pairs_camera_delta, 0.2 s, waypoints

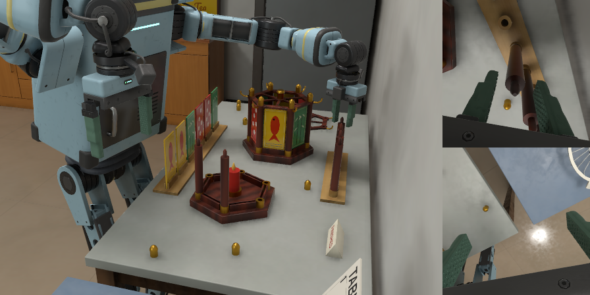R -173 -16 802, 0 91 41, -54 35 -76, 110. L 374 -84 1406, 0 91 42, 63 33 -70, 42. Base. Camera 690, 0 -91 -42

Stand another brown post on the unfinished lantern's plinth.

R: position x=+0 y=-1 z=+0 rotation rx=+0.0 ry=+0.1 rz=-0.2 | L: position x=+0 y=+28 z=+12 rotation rx=-0.2 ry=+0.1 rz=-0.2 | base forward=+0 left=+0 turn_left=+0.0
